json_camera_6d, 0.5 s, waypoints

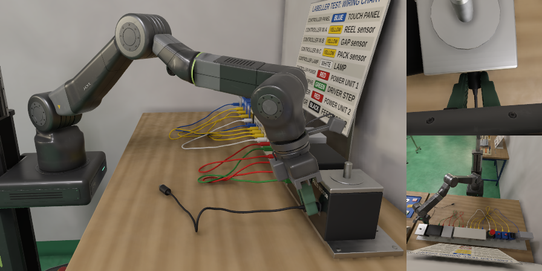R 207 135 644, 35 89 31, 6 30 -95, 17. Base. Camera 1242, -1 -95 -30
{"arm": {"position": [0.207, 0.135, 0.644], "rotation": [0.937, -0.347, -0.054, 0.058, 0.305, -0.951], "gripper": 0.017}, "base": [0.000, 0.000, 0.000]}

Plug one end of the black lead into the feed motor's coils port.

{"arm": {"position": [0.206, 0.135, 0.644], "rotation": [0.936, -0.348, -0.052, 0.060, 0.306, -0.950], "gripper": 0.029}, "base": [0.000, 0.000, 0.000]}
